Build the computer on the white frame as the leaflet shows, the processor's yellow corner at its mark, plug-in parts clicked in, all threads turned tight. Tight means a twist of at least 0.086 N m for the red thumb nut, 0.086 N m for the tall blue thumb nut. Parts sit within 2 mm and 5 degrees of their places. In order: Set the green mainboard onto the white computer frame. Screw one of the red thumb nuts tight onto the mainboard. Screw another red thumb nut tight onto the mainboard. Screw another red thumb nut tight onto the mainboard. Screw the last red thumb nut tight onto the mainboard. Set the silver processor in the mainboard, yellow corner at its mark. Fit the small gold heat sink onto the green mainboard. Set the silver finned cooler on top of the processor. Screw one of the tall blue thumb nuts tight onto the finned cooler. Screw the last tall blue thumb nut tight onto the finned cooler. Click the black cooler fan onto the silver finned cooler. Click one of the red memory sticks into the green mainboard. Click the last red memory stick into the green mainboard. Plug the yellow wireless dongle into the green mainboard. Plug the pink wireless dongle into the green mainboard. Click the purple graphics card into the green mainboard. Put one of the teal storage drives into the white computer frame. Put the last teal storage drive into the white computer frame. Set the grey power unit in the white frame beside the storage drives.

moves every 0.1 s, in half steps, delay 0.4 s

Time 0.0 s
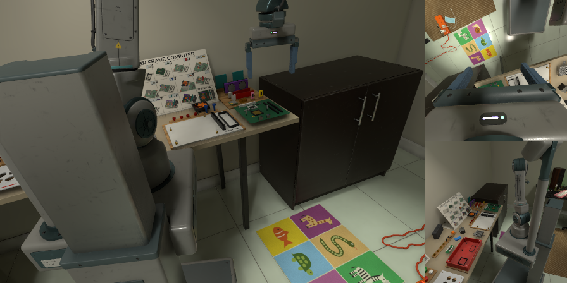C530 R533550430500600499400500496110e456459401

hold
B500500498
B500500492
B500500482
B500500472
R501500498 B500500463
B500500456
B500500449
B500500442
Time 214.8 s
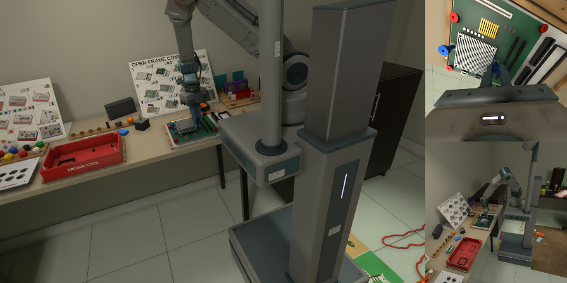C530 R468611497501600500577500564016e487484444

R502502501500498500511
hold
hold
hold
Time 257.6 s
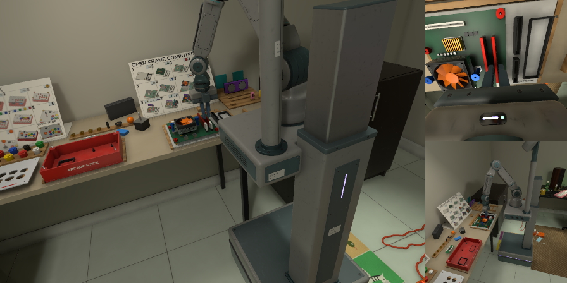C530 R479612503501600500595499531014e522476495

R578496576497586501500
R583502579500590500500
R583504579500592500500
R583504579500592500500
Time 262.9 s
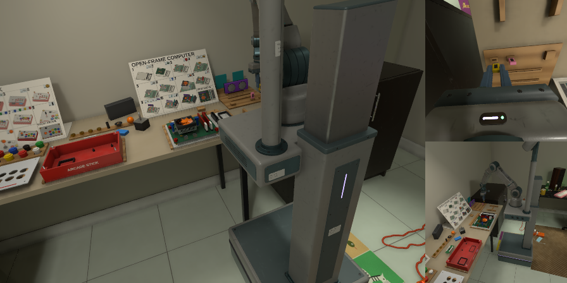C530 R549609569500600500405500469016e545484514

R426498422
R425498424
R423498423
R424496421
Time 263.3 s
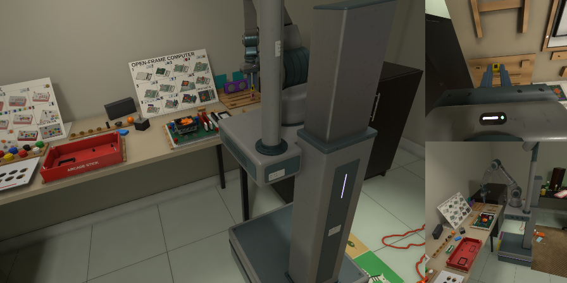C530 R536605556500600500405500469016e537477504

R426498422
R426498422
R425498424
R423496423
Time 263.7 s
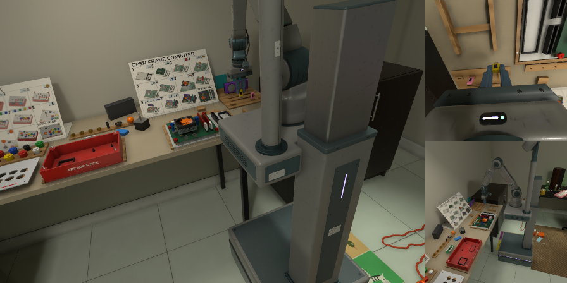C530 R519604539500600500405500469016e530472493

R426496422
R426498422
R426498422
R423498423
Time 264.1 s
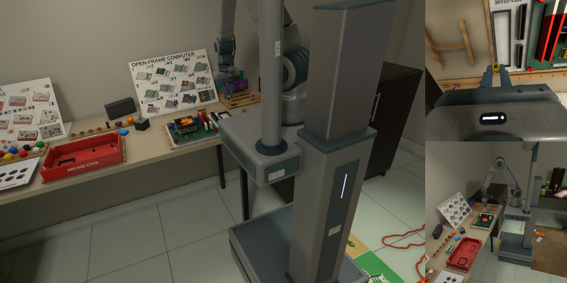C530 R503603523500600500405500469016e523468482

R423496423
R425496424
R426498422e447516437
R425498424e444520438
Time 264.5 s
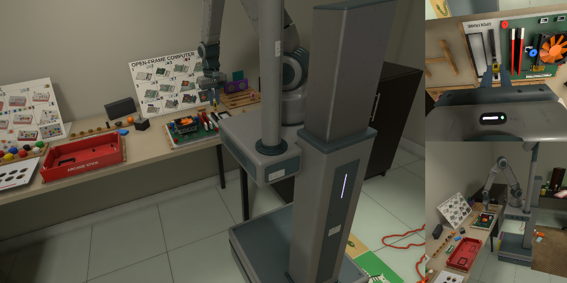C530 R487602507501600500405501469016e518467471

R428500426
R434506434
R457528455
R478546475
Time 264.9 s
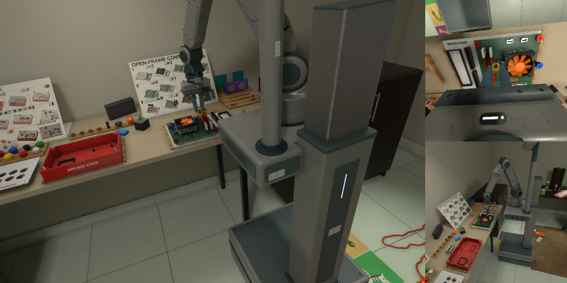C530 R471601491501600500405501469016e512467461

R492550493
R500540500
R503524502
R503512502
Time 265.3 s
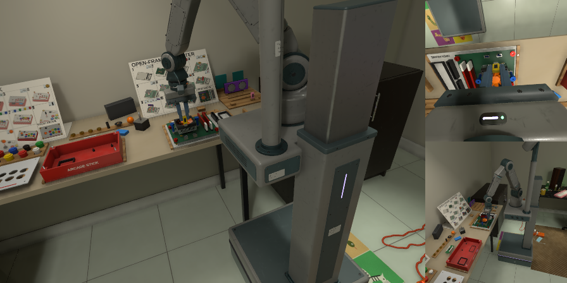C530 R457602477501600501405501469016e505470453

hold
hold
hold
hold
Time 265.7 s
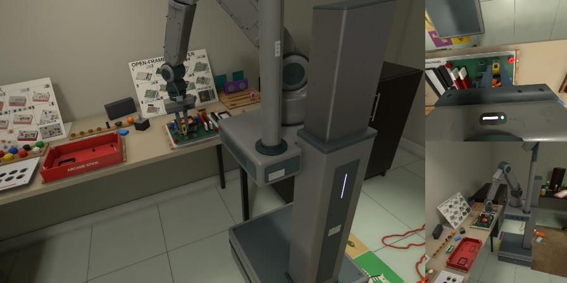C530 R456610476501600500405501469016e499474455

hold
R505500503
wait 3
R502508501
R502514501
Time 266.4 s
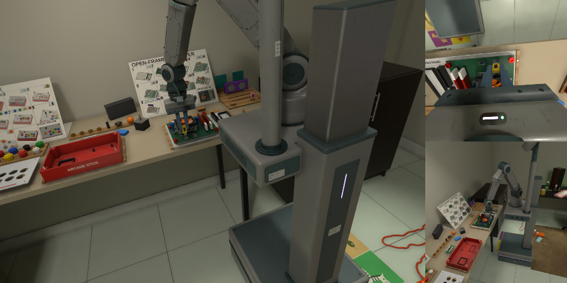C530 R456610476500600500405501469016e499474455

R502518501
R503514502
R503510502
hold
R503504502500498500500
